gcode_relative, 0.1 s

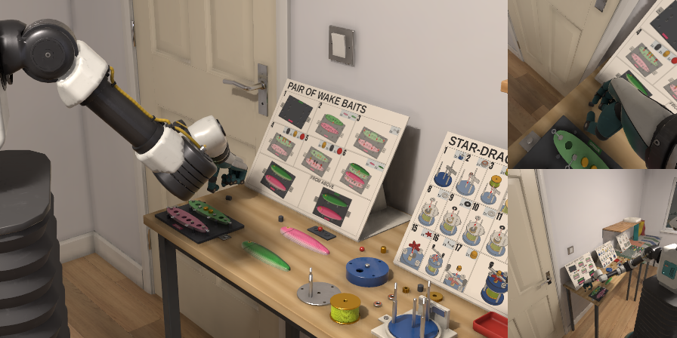R 422 -544 37, 15 14 -98, 66 -75 -1, 7, tips 17 31 106, 18 63 108, 6 43 75, -10 40 66, -22 39 59. Base. Camera -1388 -240 837, 91 -20 -38, -22 -98 -2

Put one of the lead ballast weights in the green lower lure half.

G91 G1 X2.7 Y-5.7 Z-5.8 A1.2 B-1.2 C2.0 S7.1
